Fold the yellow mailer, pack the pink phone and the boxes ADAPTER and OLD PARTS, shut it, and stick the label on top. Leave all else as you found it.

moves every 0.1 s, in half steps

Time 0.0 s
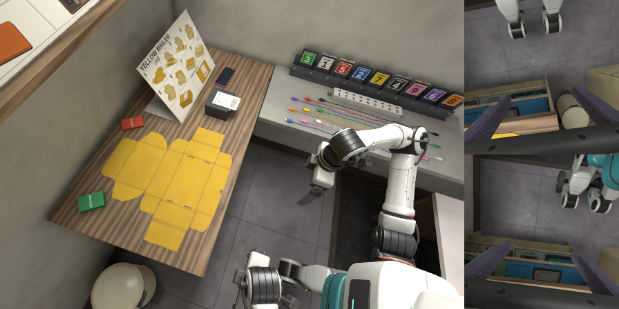C562 R577677313500600500467500405128e644635336 L526693242500600500467500406128e531637168

hold
R500496500 L500496500
R500486500e500486500 L500486500e500486500
R500470500e500470500 L500470500e500470500
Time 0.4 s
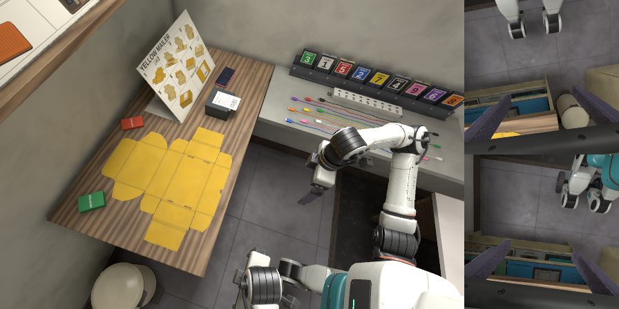C562 R577674313500600500467500405128e644633335 L526690242500600500467500406128e531635168

R500458500e500460500 L500458500e500460500
R500450500e499456497 L500450500e502456501
R500454500e499456497 L500452500e502458501
R500460500e500460500 L500458500e500460500
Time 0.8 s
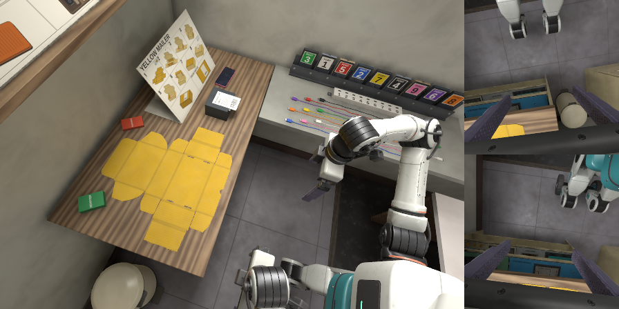C562 R577664313500600500467500405128e644624335 L526680242500600500467500406128e532626168

R500462500e499462502 L500462500e500460500
R500462500e500462500 L500464500e500460500
R500462500e500462500 L500464500e500462500
R500460500e500460500 L500460500e500462500
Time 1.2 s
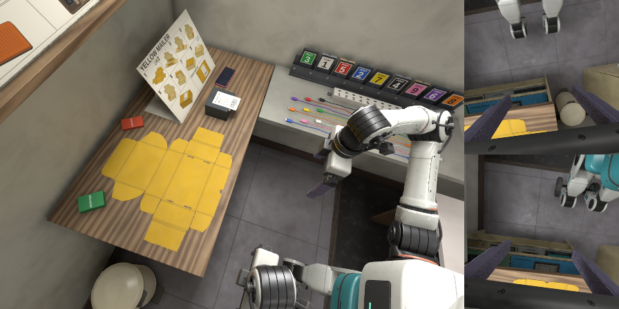C562 R577656313500600500467500405128e644615335 L526673242500600500467500406128e532618168

R500460500e500460500 L500460500e500460500
R500462500e500460500 L500462500e500460500
R500464500e500462500 L500464500e498462499
R500470500e501464503 L500470500e498464499
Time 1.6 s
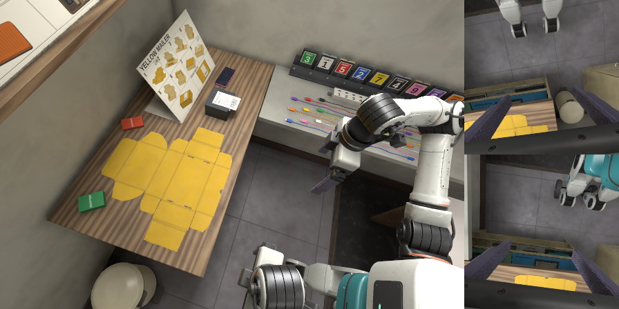C562 R577647313500600500467500405128e644607335 L526663242500600500467500406128e532609168

R500484500e501476503 L500482500e496476498
Le498492499
hold
hold
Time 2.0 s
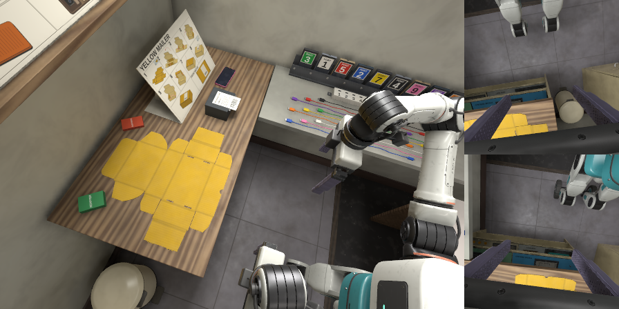C562 R577646313500600500467500405128e644604336 L526662242500600500467500405128e531606168

R500496500
hold
B500500498
R500500500 B501500491
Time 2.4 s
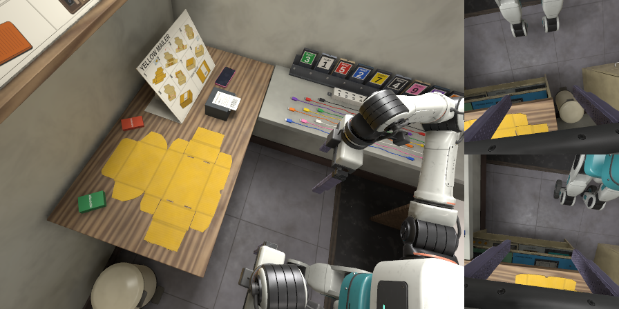C562 R577646314500600500467500406128e645604335 L526662243500600500467500406128e531606168

B502500482
B503500472
R502500501 B504500463
L501500503 B505500454
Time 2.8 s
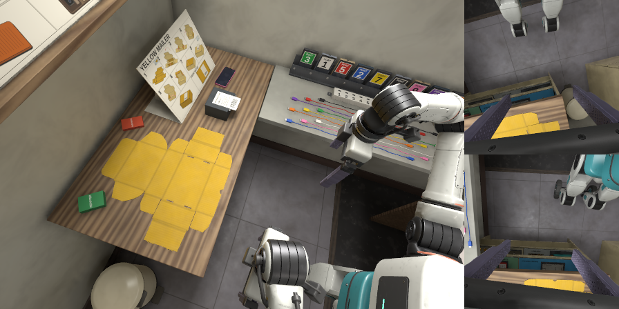C562 R587646319500600500458500409128e654604334 L529662253500600500458500409128e527606176

B505500447
B506499440
R502500501 B507499434
B507500429
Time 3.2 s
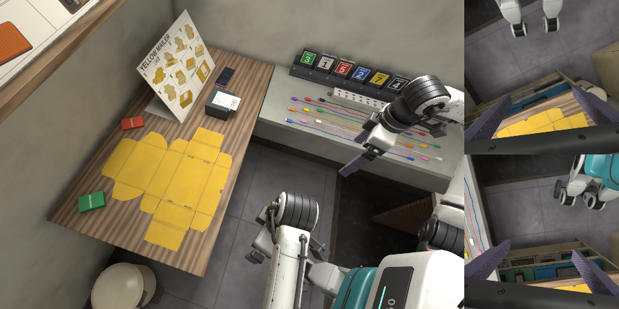C562 R606646326500600500442500419128e674604329 L537662273500600500442500419128e521606197

B507500425
B508499422
L502500501 B509499421
B508500420
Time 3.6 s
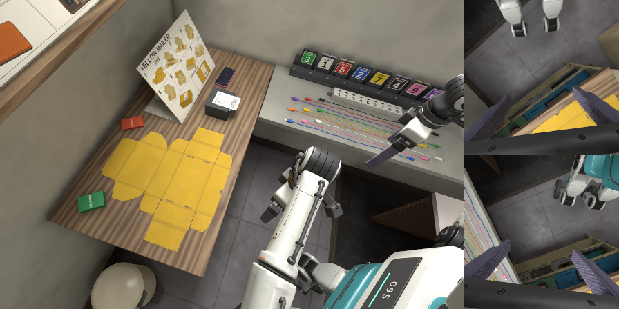C562 R632646330500600500424500435128e699604317 L552662295500600500424500435128e519606225

B508500421
B508499423
B508499427
B507499431
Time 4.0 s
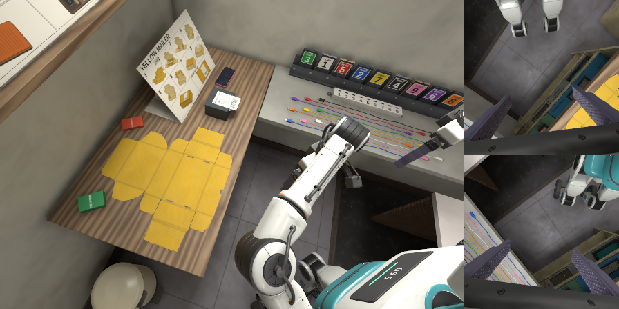C562 R658646328500600500411500454128e719604299 L571662312500600500411500454128e523606252

B506500436
B506500442
B505500449
L497500501 B504500457
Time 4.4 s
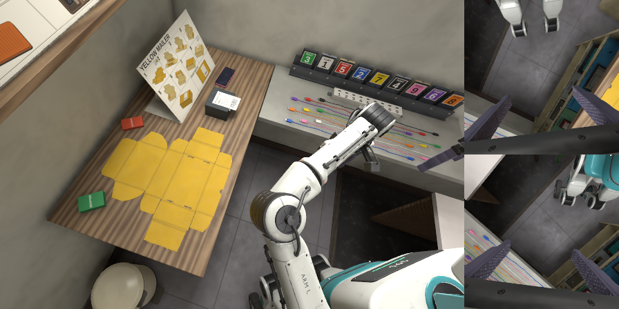C562 R675646322500600500405500470128e732604283 L588662321500600500405500470128e530606271

B503500466
B503500475
R497500501 L498500499 B502500485
B502500494
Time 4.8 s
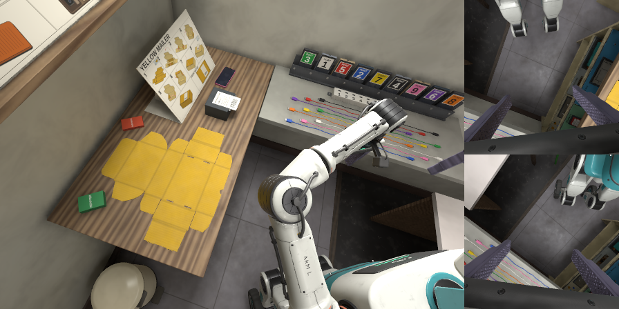C562 R682646319500600500403500477128e737604275 L594662324500600500403500477128e535606280

B507500499
B517500500
L498502504 B530500500
R499502506 B543500500
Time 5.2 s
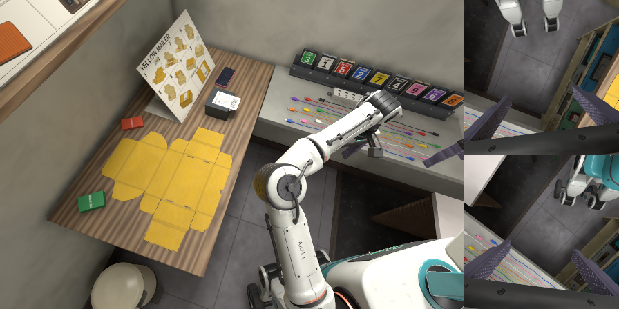C562 R680646328500600500403500477128e735604281 L592662333500600500403500477128e533606287

B552500500
B558500500
B562500499
B563500499
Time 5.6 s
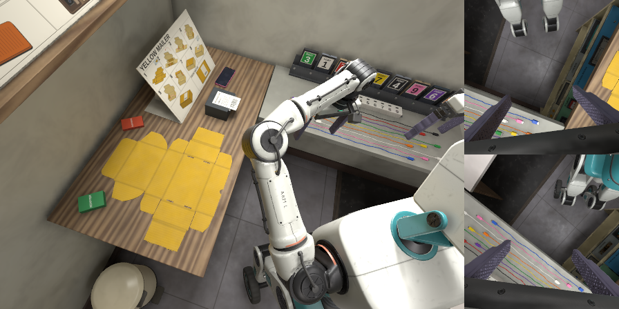C562 R674646354500600500403500477128e729604306 L586662359500600500403500477128e527606311

B561500499
B556500500
B549500500
B540500500
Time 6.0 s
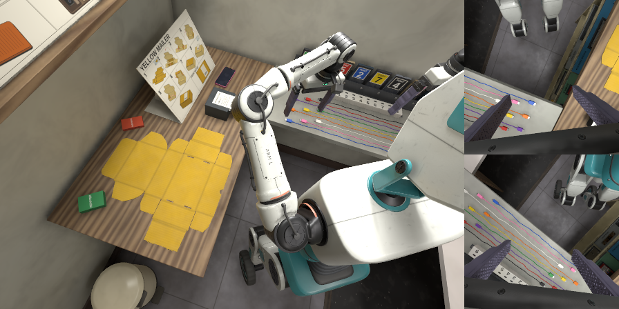C562 R668646377500600500403500477128e723604330 L580662382500600500403500477128e521606335

B529500500
B516500500
B505500501
B500500506
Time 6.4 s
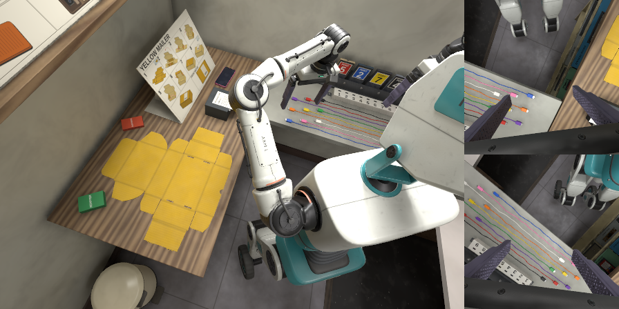C562 R667646383500600500403500476128e721604338 L579662388500600500403500477128e519606344

B500500515
B502500526
R497500503 B504500535
B505500543
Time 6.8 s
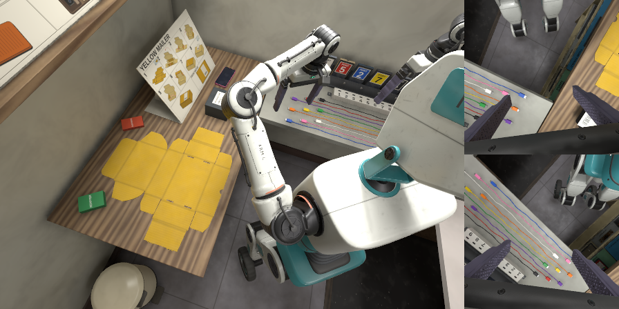C562 R657646389500600500405500468128e717604347 L569662386500600500405500468128e515606338

L498500499 B506500550
B506500557
L498500499 B507500563
R498500499 B507500569
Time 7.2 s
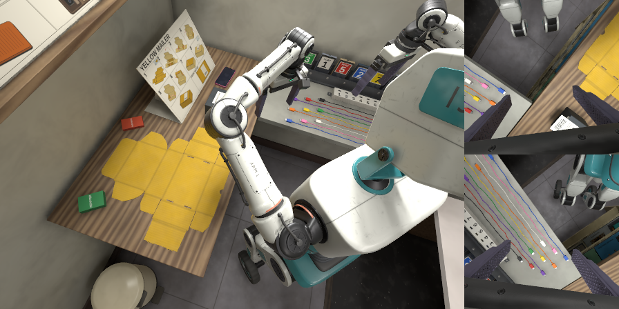C562 R636646399500600500413500452128e703604368 L550662380500600500412500452128e505606324

B507501574
B508501577
R498500499 L498500499 B508501579
B508500580
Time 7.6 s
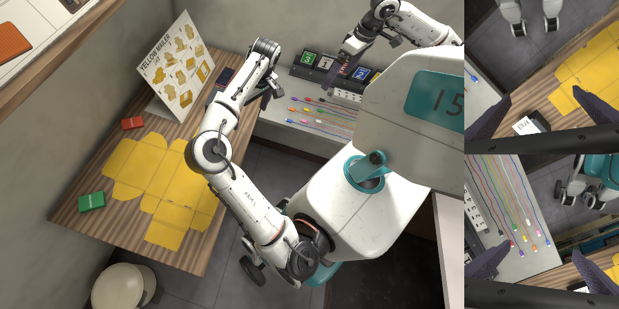C562 R605646406500600500427500432128e679603391 L527662367500600500426500432128e497606302

B508500580
B508501579
B508501577
B507500574
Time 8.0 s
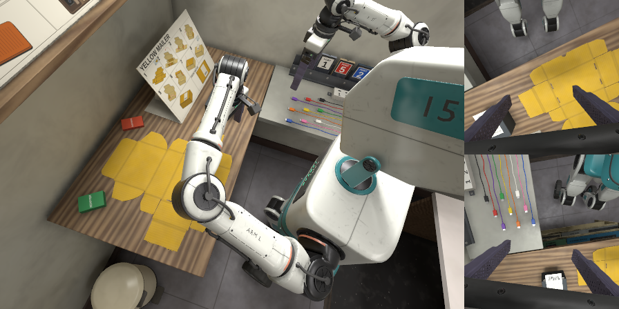C562 R574646406500600500445500417128e648603409 L507662349500600500445501417128e493606279

B507500570
R502500501 B506501564
B506501558
B505500552
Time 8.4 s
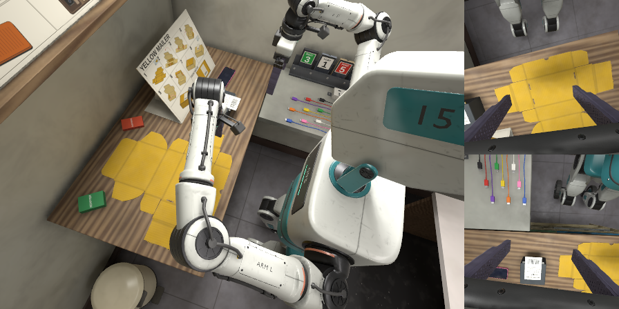C562 R550646400500600500462500408128e621603417 L495662332500600501462501408128e495606259

R502500501 B504500544
B503500535
R502500501 L502500501 B503500527
L501500503 B502500518
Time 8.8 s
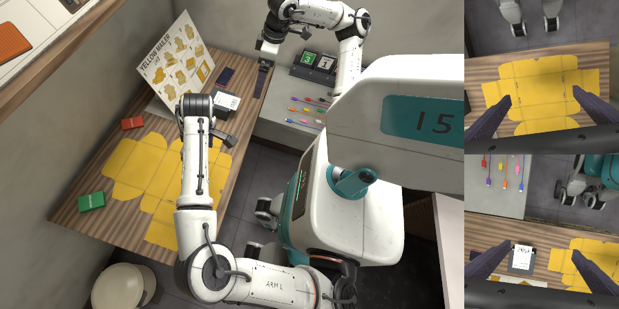C562 R538646395500600500471500404128e605604420 L490662322500600500471501404128e498606248

R501500503 B501500508
hold
L502498501
hold
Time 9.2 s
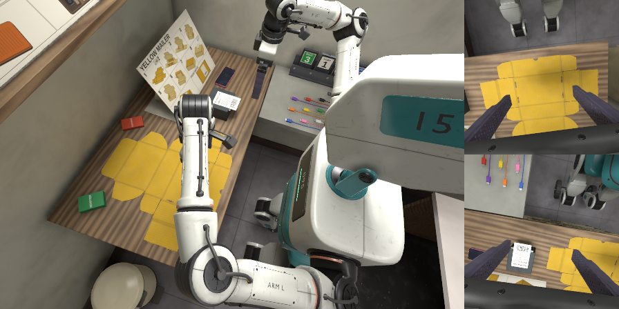C562 R537646395500600500472500404128e603604420 L490662321500600500472500404128e498606247

R501500498 L500500500
hold
hold
hold
R495508496500512500460e494506504 L469504514506506511500
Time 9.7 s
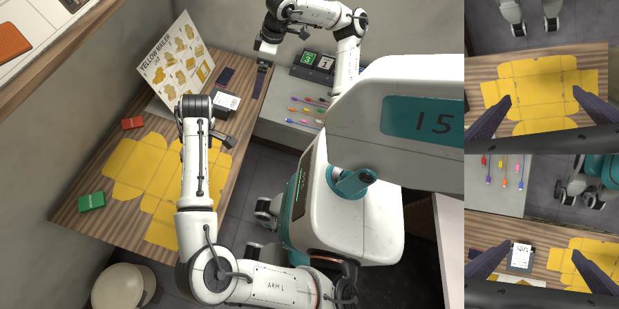C562 R537646395500600500472500404128e603604420 L490662321500600500472500404128e498606248

R493518492500524500460e488512508 L435508531515512525500
R489526486500536500460e482516509 L402506545520520538500
R486530483500546500460e482518509 L376498553523528550500
R484534482500550500460e481516507 L367482559521534558500
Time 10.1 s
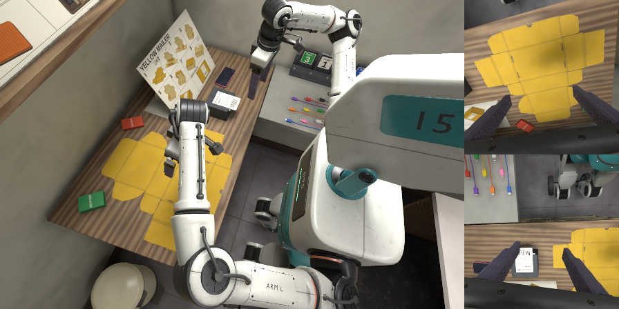C562 R535651392500600500448500415088e600607422 L470663330475596515458503410128e498607246

R484534482500550500460 L368468560520538562500
R486532483500550500460 L376452557513544568500e496504485
R486532483499550502460 L386442555508548572500e497502483
R484534482499550502460 L406432556503550574500
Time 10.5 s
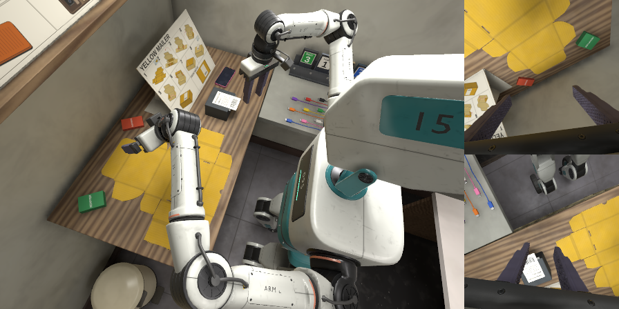C562 R532658388500600500420500440043e597607422 L443653343442572538433484427128e497609244

R483534483498550499460 L426428556497550573500
R484534482498550499477e479506502 L448428555492550574500
R484532482500550500500 L468434554488552574480
R486532483500550500500 L494442552483552576500
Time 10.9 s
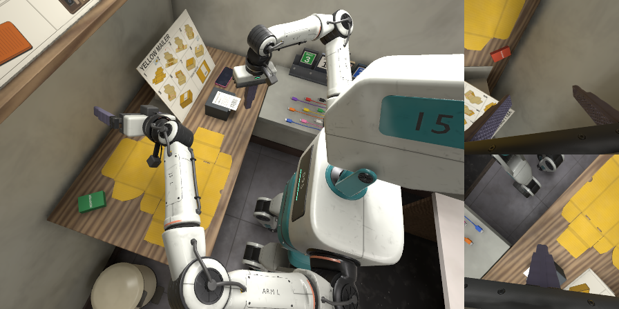C562 R528666384501600500403501474000e593607422 L431639355430539560431442457128e496611241

R486534483499550502500 L510450549481552575500
R486534483499550502500 L529464547477552573500e494512484
R484532482500550500500e476504500 L544480543474552574500e493514486
R484532482500550500500 L556498537473552573500e490524484
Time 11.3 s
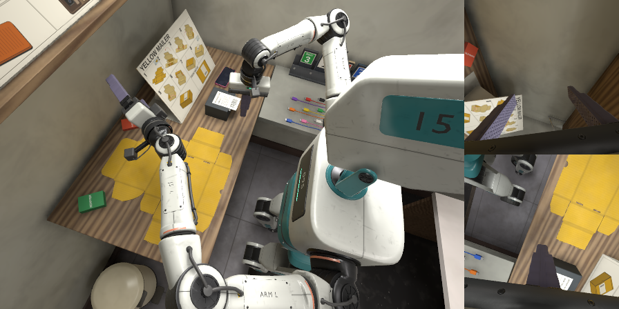C562 R525673380500600500401500512000e588607421 L436630365444515581466406493108e495613238

R484534482500550500500 L564516529469552572500
R486534483500550500500 L572534520467552571500
R486532483499550502500 L576552511466552568500
R484532482499550502500e477508498 L579570501466552568500
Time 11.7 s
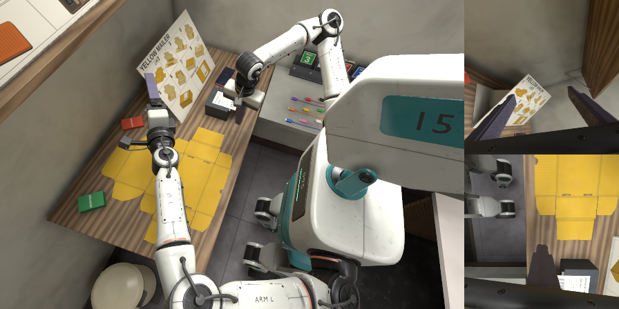C562 R522681376500600500413500549000e583606419 L452638370472514595522405521108e493618235

R483534483500550500500e472512498 L578586490464552567500
R483534483500550500500 L571598476462554564500
R484532482499550502500 L564608461461554561500
R487534485499550502500 L554616446462554557500
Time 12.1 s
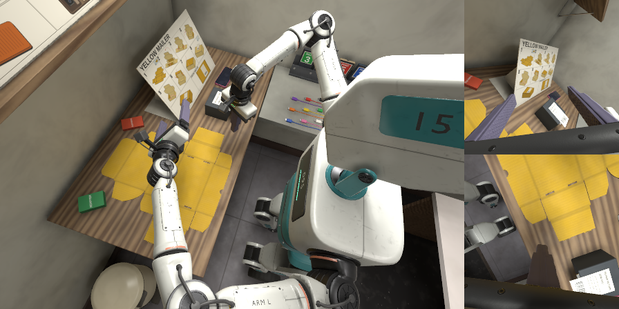C562 R518688373500600500437500578000e577607418 L467659365499535594573436524108e492621232

R489536486500550500500 L545620435461552555500
R489536486500550500500e473516496 L534618427459550550500
R490538489500550500500 L524612419459550545500e504486502
R491538491500550500500 L513608409461548541500e504486502
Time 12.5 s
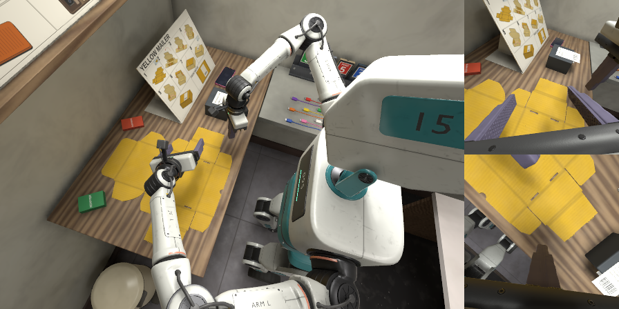C562 R516696370501600500471500596000e571609417 L475685349514563576597475504108e492621230

R493538492501550503500e481514498 L506602401460548539500
R494540493501550503500e484528506 L497596393459546536500
R497540497500550500500 L490588398461542532500
R497540497500550500500 L490574436476526520500
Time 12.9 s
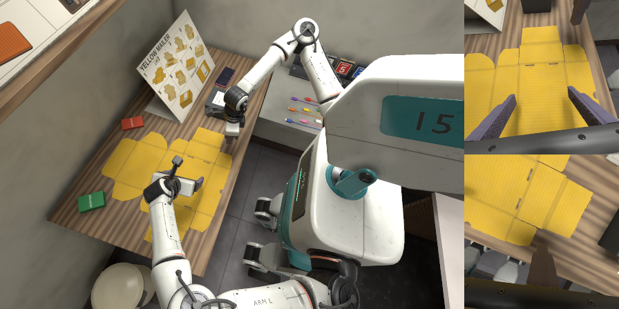C562 R515705368500600500508500600000e567613417 L475706326515586549596499473108e493619230

R497540497500546500500e488522503 L497560479
R501540498500530500500e491534509 L501550498497500501500
R499540502 L499536502
R500532500 L499528502
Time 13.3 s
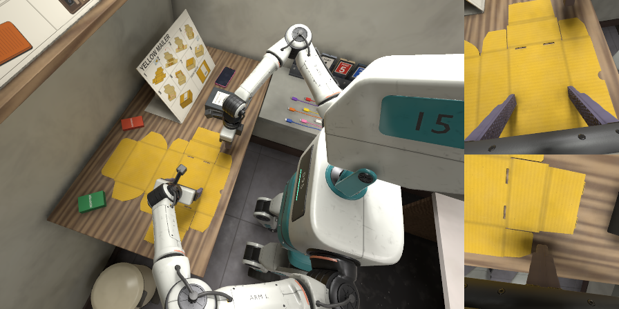C562 R515714368500600500531500595000e564619417 L475717323514588545595500469108e491623232

R500524500 L500522500
R501524498 L500522500
R496526498
R493516490
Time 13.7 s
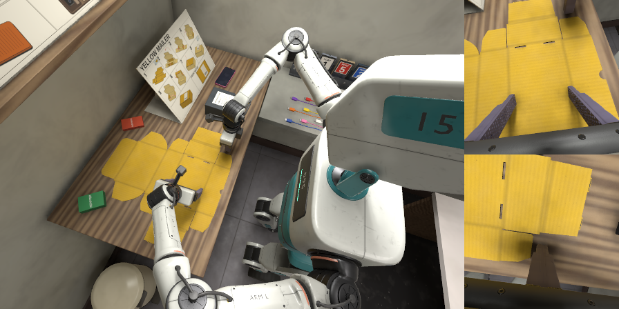C562 R515719367500600500531500595000e562621417 L474718323514588545595500470109e491624232

R493504486
R494498489
hold
hold
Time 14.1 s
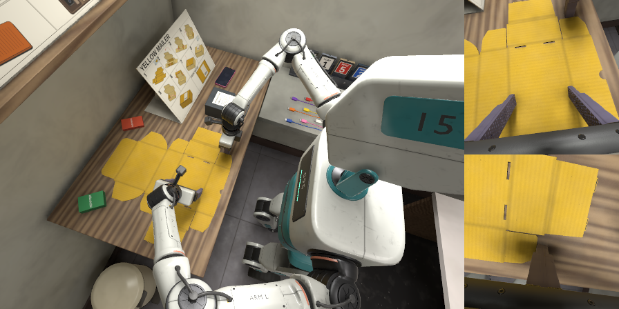C562 R514719365500600500530500595000e560622416 L474718323515588545595500470109e491624232

hold
hold
hold
R495502502
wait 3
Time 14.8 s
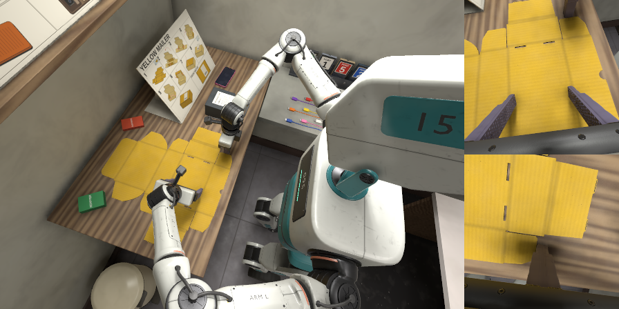C562 R514719365500600500530500595000e560622416 L474718323515588545595500470109e491624232

R496502498
R495502497
hold
hold
R496498498
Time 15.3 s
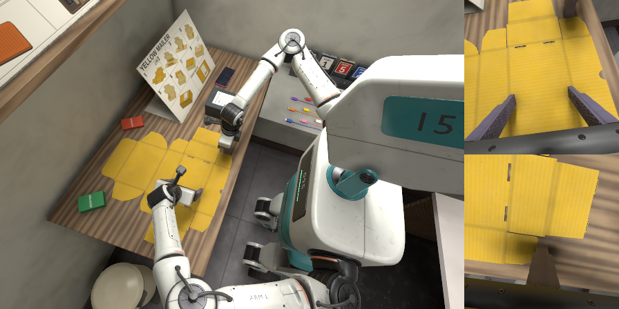C562 R513720365500600500530500595000e559622415 L474718323515588545595500470109e491624232

R496494498
R497490497
R497486497
R495482496
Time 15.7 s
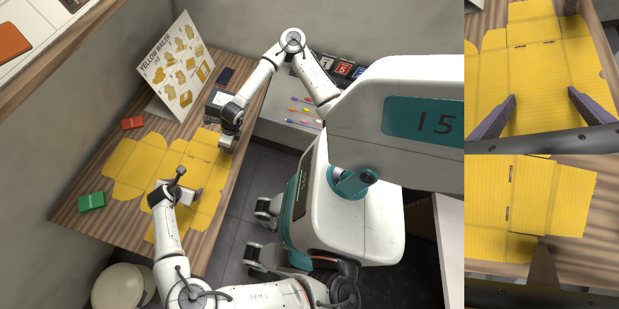C562 R513717365500600501531499595000e560621415 L474718323514588545595500470109e491624232

R494480493497500501500
R493476490492500503500
R492470485487500505500
R490468478482500505500
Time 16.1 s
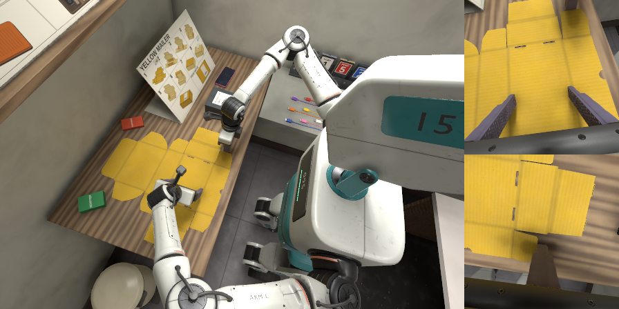C562 R513712363499600496531504595000e563620417 L474718323514588545595500470109e491624232

R487470472479500508500
R486474465477500507500
R484478459477500507500e514504509
R482486454477500507500e506506505
